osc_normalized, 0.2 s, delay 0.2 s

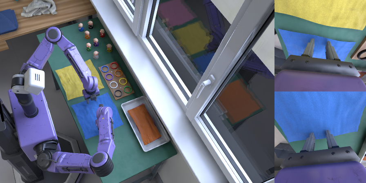R 404 -100 764, 0 0 -100, 100 6 0, 40. L 392 111 765, 0 0 -100, 100 6 0, 40. Base. Camera 167 -734 2410, 28 42 -86, 92 -38 11

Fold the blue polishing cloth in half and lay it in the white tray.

[0.000, 0.000, 0.000, 0.000, 0.000, 0.000, 0.16, 0.001, -0.001, -0.005, 0.000, 0.000, 0.000, 0.16, 0.000, 0.000, 0.000]
